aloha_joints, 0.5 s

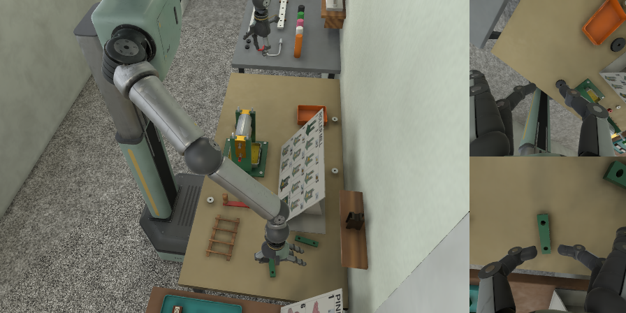R joints 66 39 -122 43 -42 17 95, 537 -490 47, 0 -1 -100, 98 21 0, 30, tips 0 -25 129, 23 103 129, 0 23 131, -23 102 129. L joints 110 73 -122 125 -75 -3 -91, 392 364 324, 0 -1 -100, 63 -78 0, 38, tips 0 29 145, 23 -100 131, 0 -27 147, -23 -103 129. Torso joints 922. Base. Camera 533 -992 1277, -13 61 -78, 99 16 -5
[1.914, 1.267, -2.131, 2.178, -1.317, -0.044, -1.589, 0.30, 0.000, 0.029, 0.145, 0.023, -0.100, 0.131, 0.000, -0.027, 0.147, -0.023, -0.103, 0.129, 1.148, 0.684, -2.128, 0.753, -0.734, 0.292, 1.659, 0.24, 0.000, -0.025, 0.129, 0.023, 0.103, 0.129, 0.000, 0.023, 0.131, -0.023, 0.102, 0.129, 0.922, 0.000, 0.000, 0.000]

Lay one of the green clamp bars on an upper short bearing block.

[1.913, 1.266, -2.131, 2.178, -1.317, -0.044, -1.589, 0.30, 0.000, 0.028, 0.145, 0.023, -0.103, 0.128, 0.000, -0.027, 0.147, -0.023, -0.104, 0.129, 1.098, 0.648, -2.126, 0.680, -0.706, 0.315, 1.654, 0.24, 0.000, -0.025, 0.129, 0.023, 0.103, 0.129, 0.000, 0.022, 0.130, -0.023, 0.102, 0.129, 0.921, 0.000, 0.000, 0.000]
